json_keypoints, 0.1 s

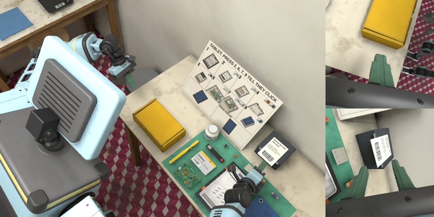R 691 -443 120, 89 13 -43, 43 1 90, 46. L 529 183 154, 6 -55 -83, -99 -13 1, 0. Base. Camera 146 -500 1261, 32 39 -86, 77 -64 0
{"right": {"points": [584.1, -458.6, 171.3, 677.4, -442.9, 90.6, 705.5, -442.1, 149.8]}, "left": {"points": [521.5, 249.0, 253.6, 519.1, 181.9, 153.7, 538.9, 184.5, 153.5]}, "base": [0.0, 0.0, 0.000]}

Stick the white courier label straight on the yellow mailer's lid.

{"right": {"points": [613.0, -450.2, 157.9, 706.3, -434.6, 77.1, 734.4, -433.9, 136.4]}, "left": {"points": [522.3, 249.3, 253.1, 519.6, 182.1, 153.2, 539.7, 184.7, 152.9]}, "base": [0.0, 0.1, 0.000]}
